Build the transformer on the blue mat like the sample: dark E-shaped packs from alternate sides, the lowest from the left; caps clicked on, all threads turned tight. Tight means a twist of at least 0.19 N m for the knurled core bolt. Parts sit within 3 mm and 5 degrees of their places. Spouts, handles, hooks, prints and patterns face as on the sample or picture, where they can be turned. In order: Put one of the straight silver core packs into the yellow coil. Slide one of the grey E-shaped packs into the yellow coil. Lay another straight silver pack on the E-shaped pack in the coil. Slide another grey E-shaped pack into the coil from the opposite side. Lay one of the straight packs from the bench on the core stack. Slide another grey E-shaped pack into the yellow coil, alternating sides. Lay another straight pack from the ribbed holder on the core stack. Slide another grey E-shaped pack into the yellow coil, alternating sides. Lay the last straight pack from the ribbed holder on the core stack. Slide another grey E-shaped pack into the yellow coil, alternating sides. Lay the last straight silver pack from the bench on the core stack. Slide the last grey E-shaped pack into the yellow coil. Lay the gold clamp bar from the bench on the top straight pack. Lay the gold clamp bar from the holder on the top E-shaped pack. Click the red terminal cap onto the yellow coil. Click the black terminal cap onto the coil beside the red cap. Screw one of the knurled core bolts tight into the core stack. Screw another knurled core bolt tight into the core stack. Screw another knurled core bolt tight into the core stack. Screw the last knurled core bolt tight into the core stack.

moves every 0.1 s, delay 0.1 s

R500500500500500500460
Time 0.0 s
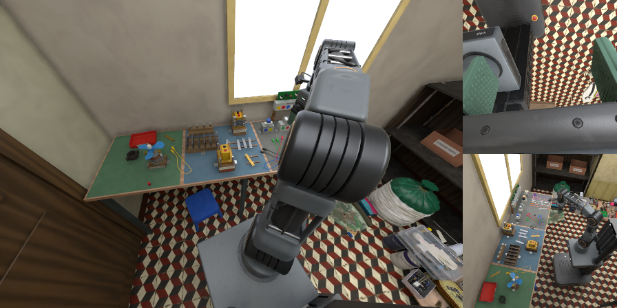C548 R563578361500600501590499543094e530534283

R498504503500500500460
R495512509500501500460
R491522517500502500500
R488531523500503500460
R485538527500503500460
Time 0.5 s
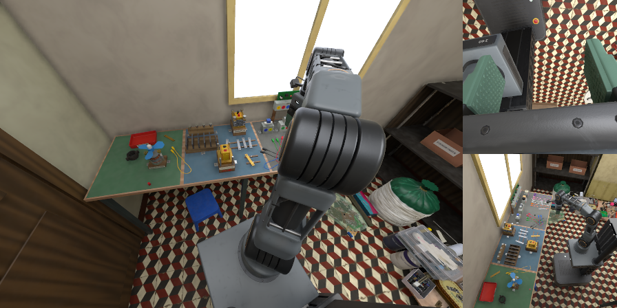C548 R560585366500600500591499541076e530534286

R483541530500503500460
R483542531500503500500
R483542531501504500500
R483542531501504500500
R483542531501504500500
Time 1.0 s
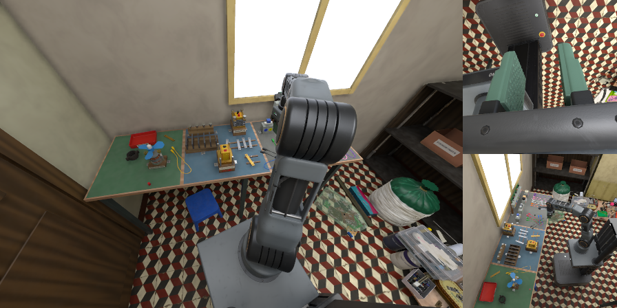C548 R551606382501600500594499535032e532537300

R483542531500503500500
R483542531500503501500
R483542531501504501500
R483542531501504500500
R483541531501503500500
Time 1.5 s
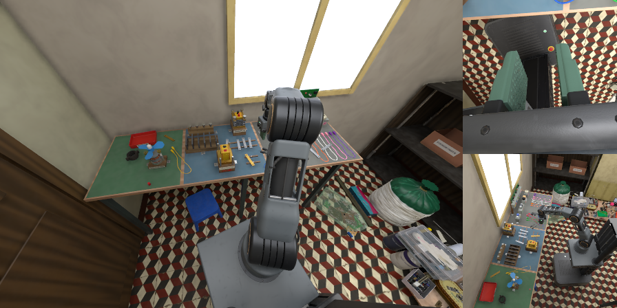C548 R542629398500600500596500529031e532546318

R483541532500503500500
R484542532500504500500
R484542531501504500500
R483542531501503500500
R483542532501503500500
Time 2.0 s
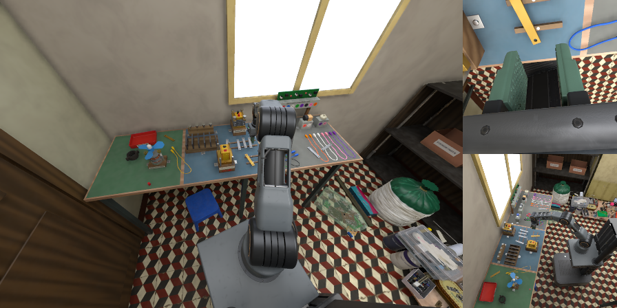C548 R532651414500600500597500522031e529563337

R484541531501504500500
R485538529
R488531523501502500500
R491523518500502500500
R495513511
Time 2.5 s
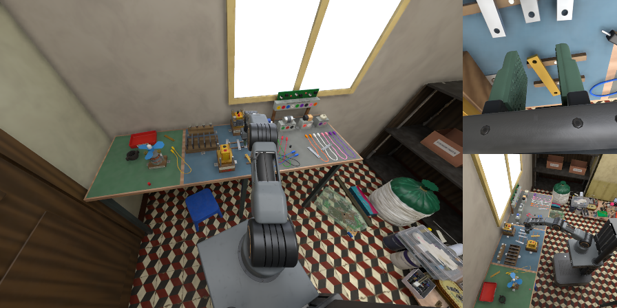C548 R524671428500600500598500517031e526586350

hold
hold
hold
R500500500
R500502500501500500494
R500508500
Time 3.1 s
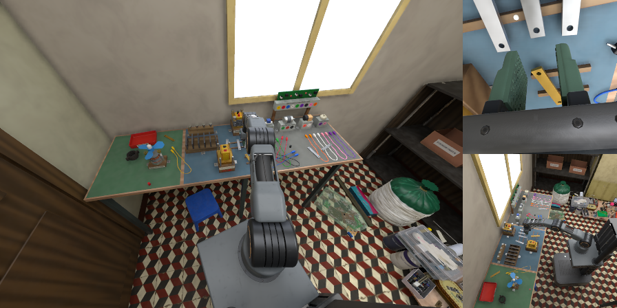C548 R523673430500600500599500517031e525592352

R500515500
R499521500
R499522500
R500518500
R500512501
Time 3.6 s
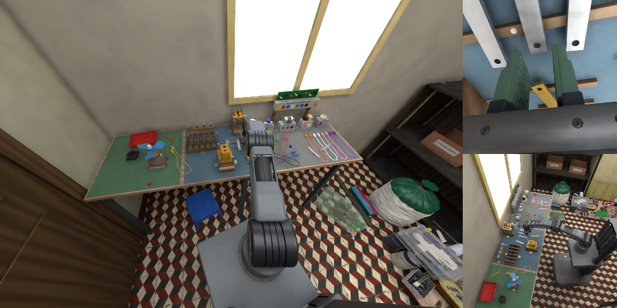C548 R523682430500600501599500517025e525598353

R500506500
R500502500
hold
hold
R500500500500500501494
hold
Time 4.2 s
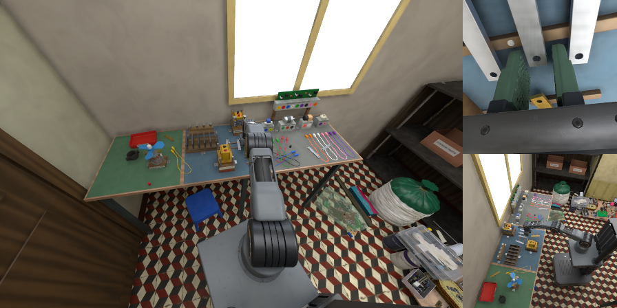C548 R523685431500600501599500517025e525600353

hold
hold
hold
R500500500500500500494
hold
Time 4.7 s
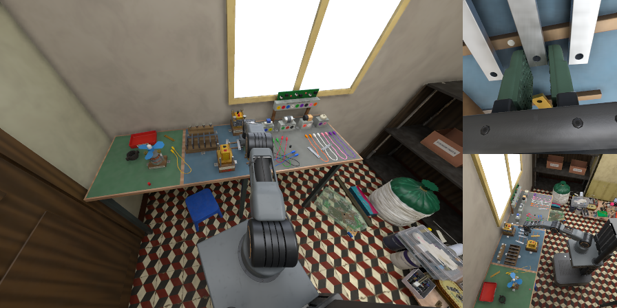C548 R523685431499600501599500517019e525600353

R500500500500500500494
hold
R500500500500500500494
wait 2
R500491500
R499480499
R496468492
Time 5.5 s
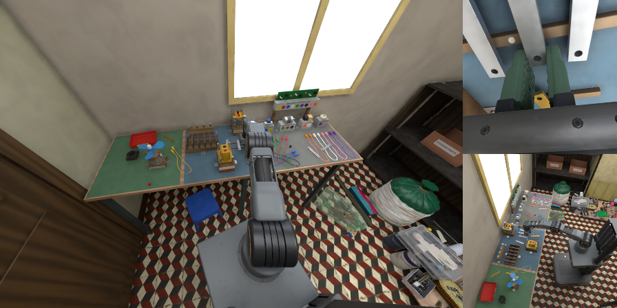C548 R523682430499600501599500517016e525599353

R491463483
R485462473
R481465466
R479467462
R478468461500499500500
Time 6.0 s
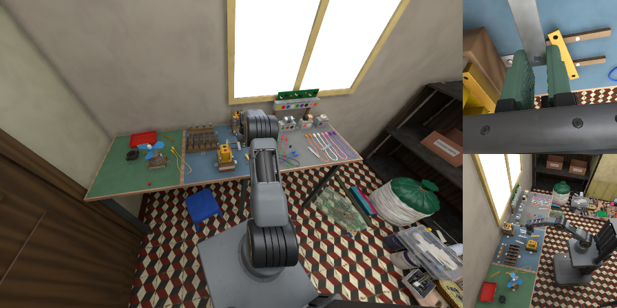C548 R516664418499600501599500517016e522575345

R478469461
R478471460
R478476460
R478483461
R482493470
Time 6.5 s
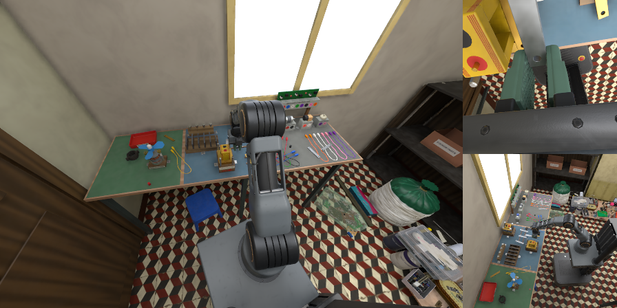C548 R505650397500600502598500518016e518554328

R488499480500499500500
R494501490
hold
R500500500
hold
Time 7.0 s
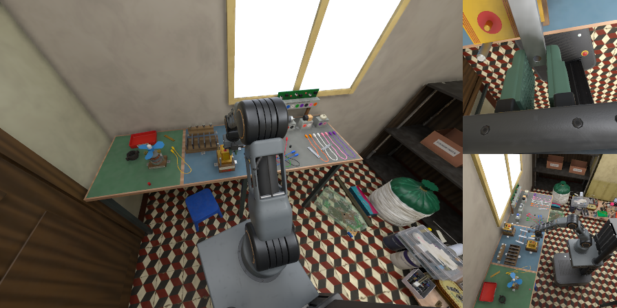C548 R501649389500600502598500518016e516549321

R500501500
R500505500500501500500
R499511499
R499513499
R499513500500500500500
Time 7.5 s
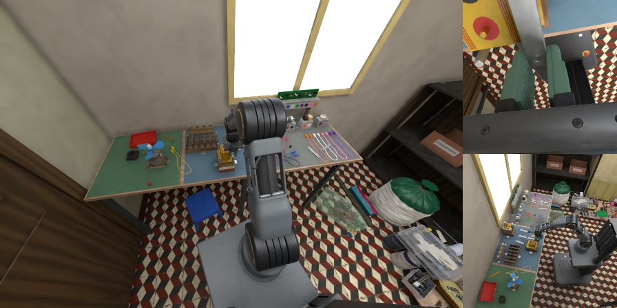C548 R501652389500600501598500518016e516550323

R500513500
R500515500
R500517500
R500519500
R500519500
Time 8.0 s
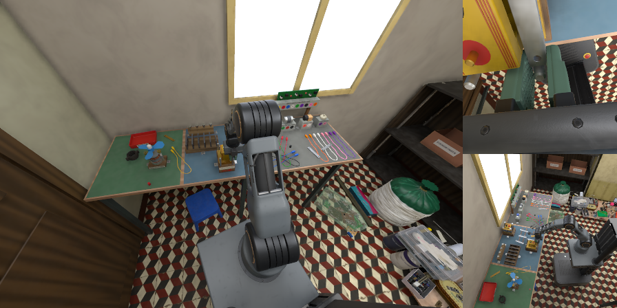C548 R501660389500600501598500518016e515553327

R500518500
R500514500
R499510500
hold
R500501500
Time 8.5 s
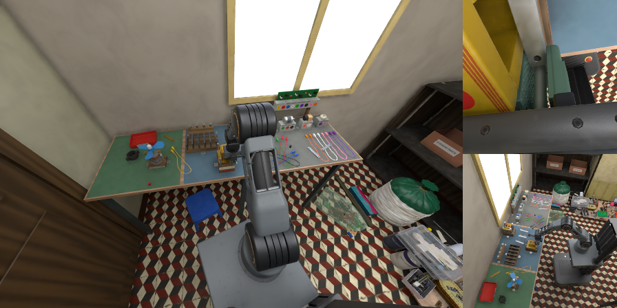C548 R500668389500600501598500518016e514557331

hold
hold
R500501500500500500510
R500501500500500500505
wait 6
R500492500
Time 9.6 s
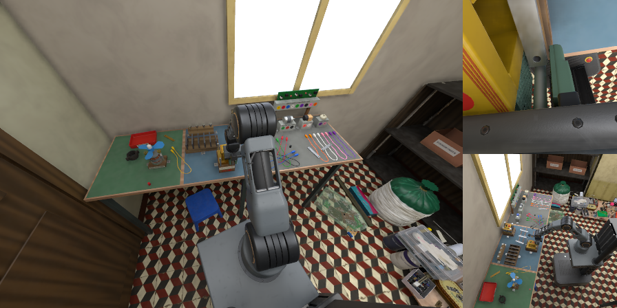C548 R500668389499600501598500518021e514557331

R500482500
R500473500
R500469500
R500466500
R500465500
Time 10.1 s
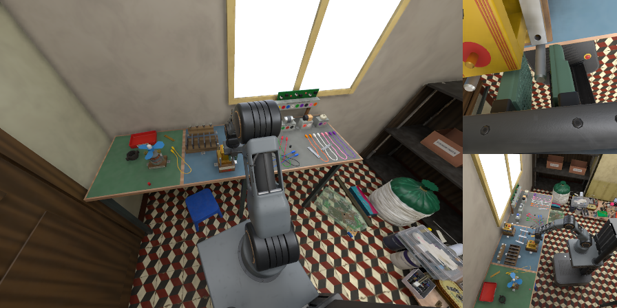C548 R500658389499600501598500518021e515553326

R500470500
R500479500
R500489501
hold
hold
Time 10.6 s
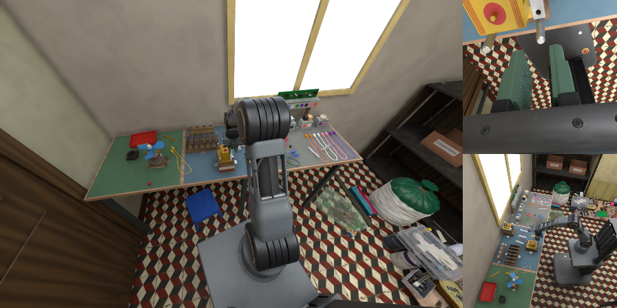C548 R500645389500600501598500518021e516548320

hold
B501500499
B508500494
B521500483
B536499471
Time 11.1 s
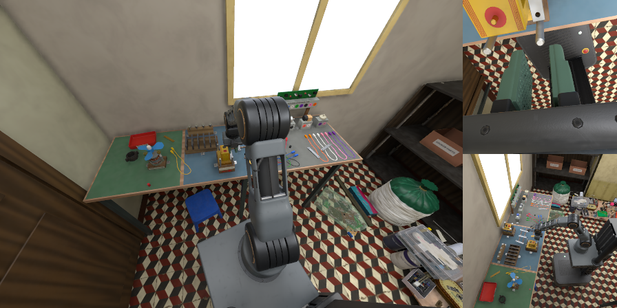C548 R500644389499600502598500518021e516548319

R500501502 B548498461
B556498455
B559497454
B558498455
B553498460
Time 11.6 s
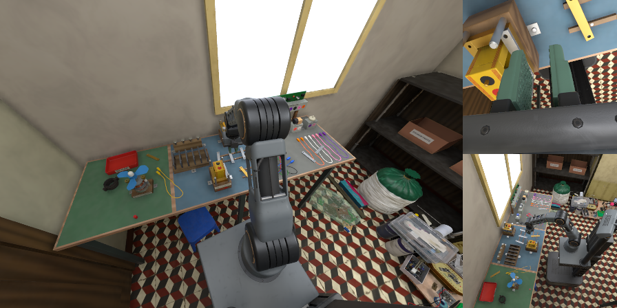C548 R501645389500600501598500517021e517548319

B544499468
B531499476
B515500488
R500499498
hold
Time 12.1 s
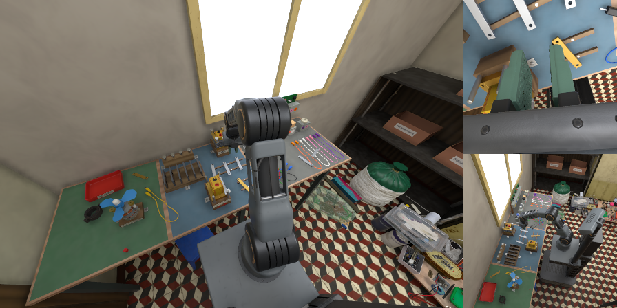C548 R500645389499600501598500517021e516548320

hold
hold
hold
R492501497500499500509
R482503493
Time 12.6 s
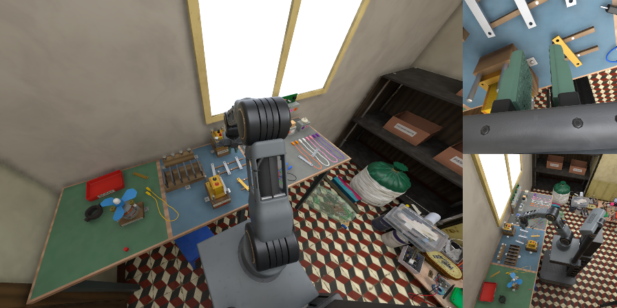C548 R500645389500600501598500518021e516548320

R471506488500498500500
R462507485500496500500
R456509483500496500500
R453509482500496500500
R452509481500496500500
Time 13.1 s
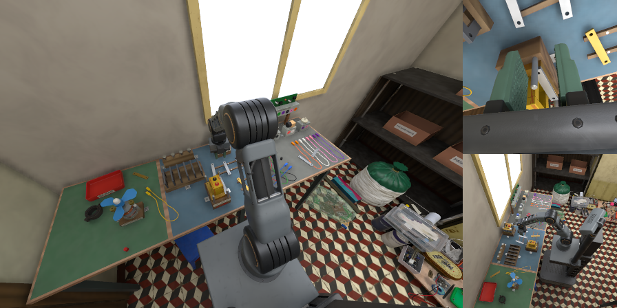C548 R482648381500600501597500523030e510548318

R452509481500496500500
R453509482499496500500
R453509482499496501500
R452509482500496501500
R452509481500496500500
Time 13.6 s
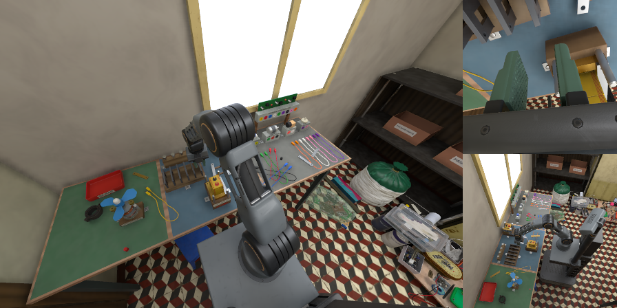C548 R456653371500600501595500530030e498551317

R452509482500496500500
R453509482500495501500
R453509482500495501500
R453509482500496500500
R455509483500496500500
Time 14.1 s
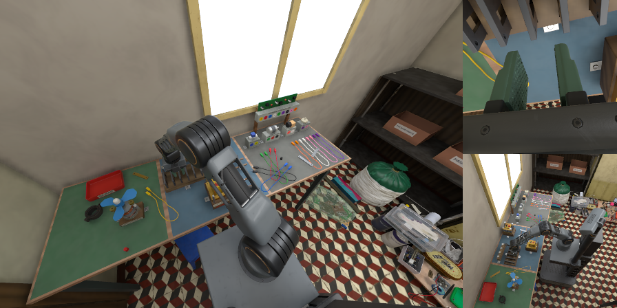C548 R431658360500600501592500538030e484558315

R459507484500497501500
R469505488500498501500
R479504492500498500500
R490502496
hold
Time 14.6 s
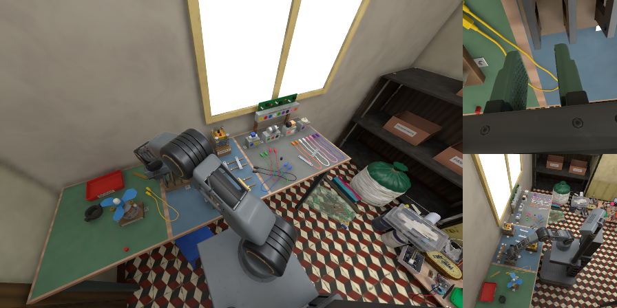C548 R414661353500600501591500542030e474567312

hold
hold
hold
R497503506499500501494
R495507512
R492511519
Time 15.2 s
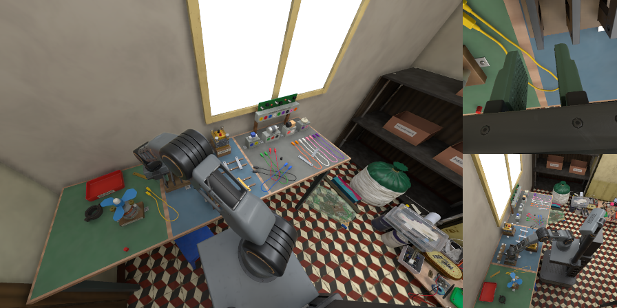C548 R413662354499600500591500542030e473568313

R491513522
R492515519500500500494
R494516513
R497514507
R499511503
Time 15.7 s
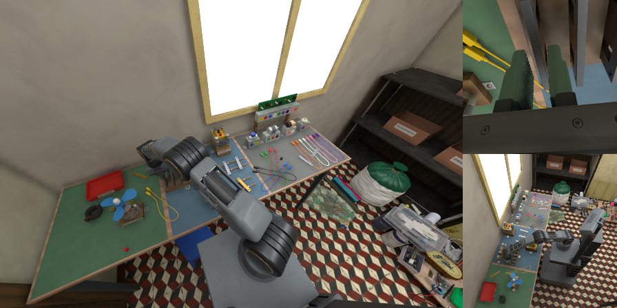C548 R409669363499600500591501542018e469579319

R500506501
hold
R500500500
hold
R500500500500500500494
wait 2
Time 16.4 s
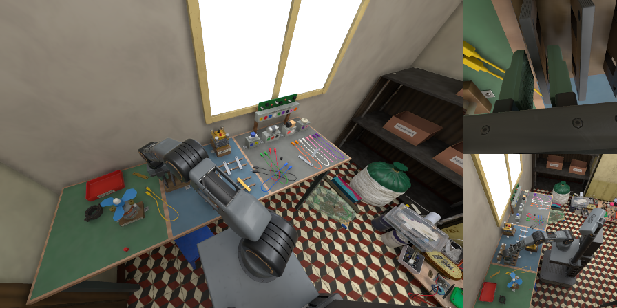C548 R409672364499600500591501542018e469581319

R500500500500500500494
R500500500500500500496
R500500500500500500497
hold
hold
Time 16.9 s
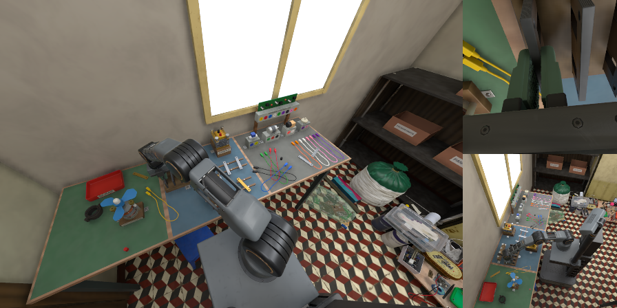C548 R409672364499600500591501542007e469582319

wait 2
R500491500
R501480499501500499500
R503466496503500495500
R507457492505500490500
R518455490507500484500
R528460489508500480500
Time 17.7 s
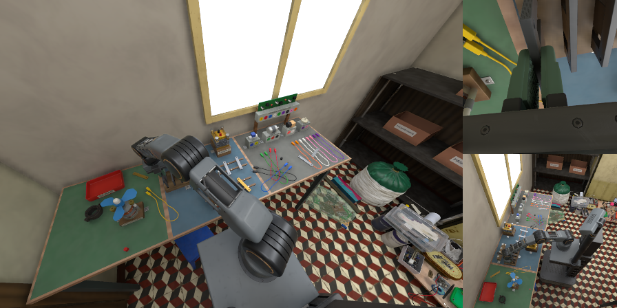C548 R410660362507600504590492542007e470575316

R542478489511500475500
R552497488513500471500
R556509487513500470500
R554511487513500471500
R547503485513500471500
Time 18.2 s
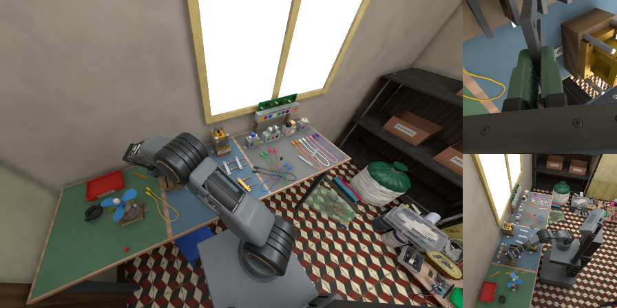C548 R433652357549584523576446536007e471566308

R539492481513500470500
R528481475513500470500
R521476471513500469500
R517488469514501468500
R516507469514501469500
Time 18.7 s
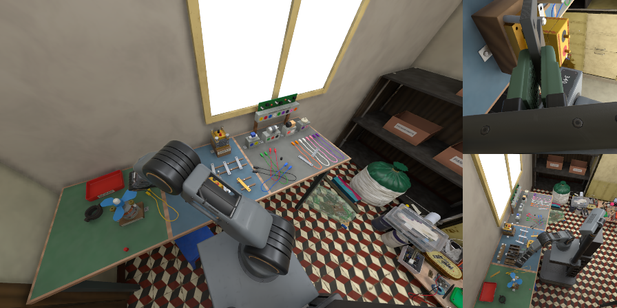C548 R452646344585535540532406515007e464571301

R511526477510500477500
R507537486506500486500
R504534493503500493500
R502524497502500496500
R501511498
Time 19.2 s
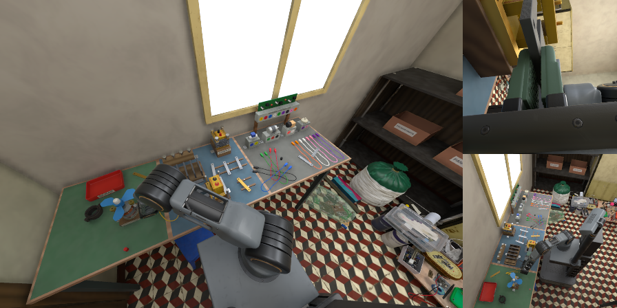C548 R457659336591503542503400501007e456587300

hold
hold
hold
R501506501
R503511501500500499500
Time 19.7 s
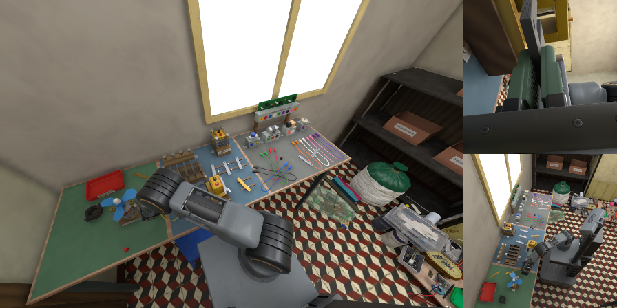C548 R457662335591502542502400500007e455590300

R505512502
R506509503500500499500
R508505504
R510502504
R511500504
